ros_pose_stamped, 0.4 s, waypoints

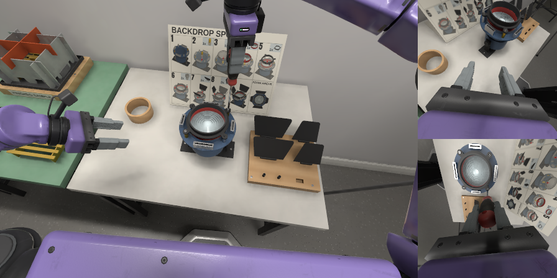R 522 -23 1106, 0 0 -100, 98 18 0, 32. L 385 269 964, 39 -66 -64, -86 -51 0, 56. Base. Head 4 59. Camera 118 6 1415, 51 4 -86, 8 -100 0
right_pose: {position: {x: 0.5220, y: -0.0229, z: 1.1062}, orientation: {x: 0.642, y: 0.767, z: -0.001, w: 0.002}}
right_gripper: {position: 0.0323}
left_pose: {position: {x: 0.3854, y: 0.2693, z: 0.9636}, orientation: {x: 0.789, y: -0.446, z: 0.367, w: 0.209}}
left_gripper: {position: 0.0557}
base: {forward: 0.0000, left: 0.0000, turn_left: 0.000}
head: {pan: 0.078, tilt: 1.029}

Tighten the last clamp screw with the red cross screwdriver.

right_pose: {position: {x: 0.5218, y: -0.0236, z: 1.0998}, orientation: {x: 0.473, y: 0.881, z: -0.001, w: 0.002}}
right_gripper: {position: 0.0224}
